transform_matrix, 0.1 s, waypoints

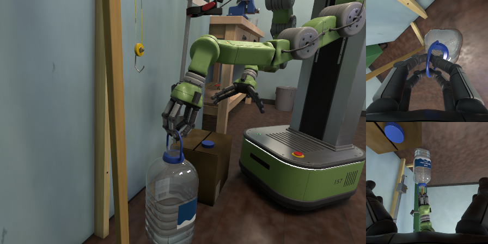R 401 9 443, 59 42 -69, -57 82 0, 126, tips 18 -101 127, 18 102 129, -18 102 129, -18 -102 129. L 719 176 421, 37 8 -92, -91 -18 -38, 0, tips 18 6 147, 18 -2 144, -18 -2 145, -18 6 148. Camera 922 765 657, -35 -89 -31, -94 35 4
right matrix: -0.567 -0.573 0.593 0.401 -0.393 0.820 0.417 0.009 -0.724 0.003 -0.689 0.443; gripper: 0.126; thumb: 0.018 -0.101 0.127; index: 0.018 0.102 0.129; middle: -0.018 0.102 0.129; ring: -0.018 -0.102 0.129
left matrix: 0.196 -0.907 0.373 0.719 -0.981 -0.181 0.075 0.176 -0.001 -0.381 -0.925 0.421; gripper: 0.000; thumb: 0.018 0.006 0.147; index: 0.018 -0.002 0.144; middle: -0.018 -0.002 0.145; ring: -0.018 0.006 0.148

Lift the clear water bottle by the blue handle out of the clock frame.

right matrix: -0.566 -0.573 0.593 0.402 -0.393 0.820 0.417 0.009 -0.725 0.003 -0.689 0.443
left matrix: 0.212 -0.903 0.373 0.719 -0.977 -0.196 0.079 0.176 0.002 -0.381 -0.924 0.425; thumb: 0.019 -0.028 0.122; index: 0.018 0.037 0.111; middle: -0.018 0.039 0.110; ring: -0.018 -0.042 0.106
